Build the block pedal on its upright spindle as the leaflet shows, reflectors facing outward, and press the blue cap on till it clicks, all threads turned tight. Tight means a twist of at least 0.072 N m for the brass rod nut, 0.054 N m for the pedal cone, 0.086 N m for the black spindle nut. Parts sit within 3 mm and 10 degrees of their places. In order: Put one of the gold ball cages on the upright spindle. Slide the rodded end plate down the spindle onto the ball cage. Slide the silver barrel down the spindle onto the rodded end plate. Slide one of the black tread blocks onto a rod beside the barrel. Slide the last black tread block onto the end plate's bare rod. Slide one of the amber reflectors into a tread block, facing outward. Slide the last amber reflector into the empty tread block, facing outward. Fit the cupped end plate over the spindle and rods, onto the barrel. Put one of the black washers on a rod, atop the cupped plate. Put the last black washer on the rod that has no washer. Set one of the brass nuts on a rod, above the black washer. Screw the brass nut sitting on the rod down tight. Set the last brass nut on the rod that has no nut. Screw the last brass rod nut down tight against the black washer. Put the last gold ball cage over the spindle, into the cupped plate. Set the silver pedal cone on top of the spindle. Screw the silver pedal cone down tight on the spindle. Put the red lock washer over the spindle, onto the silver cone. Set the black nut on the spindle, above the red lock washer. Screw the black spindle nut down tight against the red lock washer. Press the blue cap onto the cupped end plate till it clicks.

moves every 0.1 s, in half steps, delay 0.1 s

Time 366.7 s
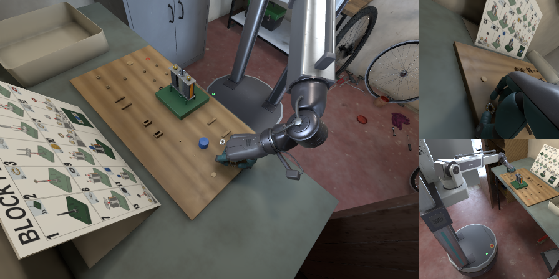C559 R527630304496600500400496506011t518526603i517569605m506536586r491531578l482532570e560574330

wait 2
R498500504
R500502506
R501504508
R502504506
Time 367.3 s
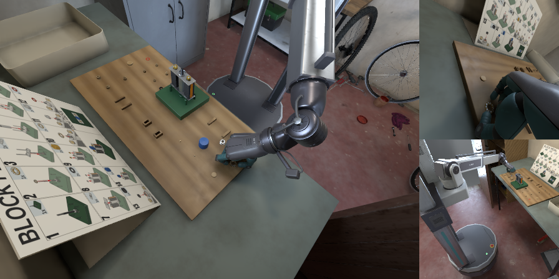C559 R527630305496600500400496506010t518527603i517569605m506536587r491531579l482532570e561574331

R500504504t499499501
Ri500500501
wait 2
Ri500501501
Rt500501501i500499500
Rt500504501i500495500
hold
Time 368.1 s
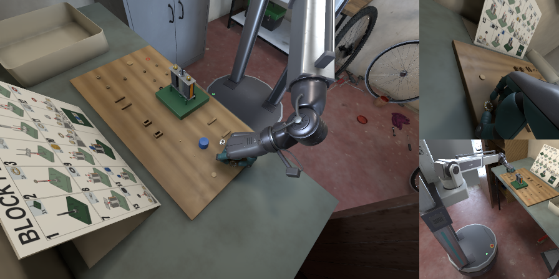C559 R527630306496600500400496506009t518527604i518568605m506536587r491531579l482532570e561574331

R498504502t500504500
Ri501495499
Rt500502500i501495499
Rt500502500
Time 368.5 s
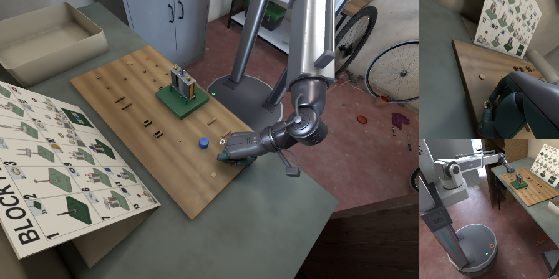C559 R527630306496600500400496506002t518531603i519562604m506536587r491531579l482532570e561574331

Rt500503501
Rt500501500m500500499r500500499
Rt500502499i500497498m500499496r500499496l501499497
Rm500498496l501499496
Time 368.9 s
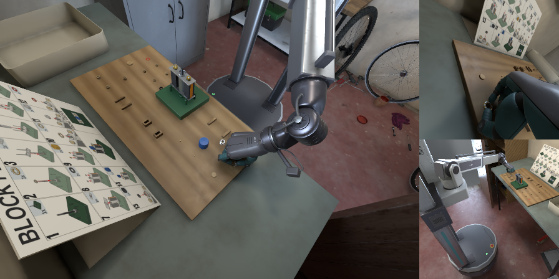C559 R528630306496600500400496506001t518532604i519560604m506536585r491531578l482532569e561574331

Rt500504498i500495498m500498496r500499496
Ri501495498m500498496r500499496l501499496
Rm500498496r500499496l501500496
Rt500503498m500499496r500499496
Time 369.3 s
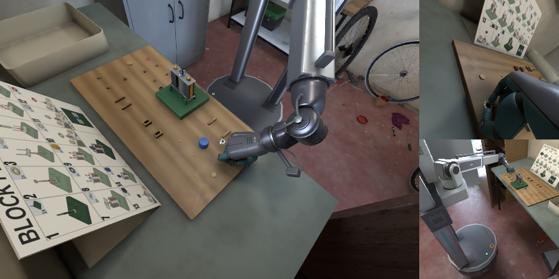C559 R528630306496600500400496506000t518533604i519561604m507533580r492530573l483531564e561574331

R498500500m500499496r500499496l501500497
R498498500m500499496r500499496l501500497
R498494500
R498488500m500500497r500500496
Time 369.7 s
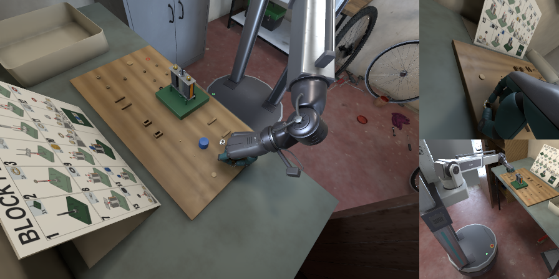C559 R527629306496600500400496506000t518533604i519561604m507532576r492529569l484531560e561573332

R498486500
R498486500
R498486500
Rm500500499r500500497
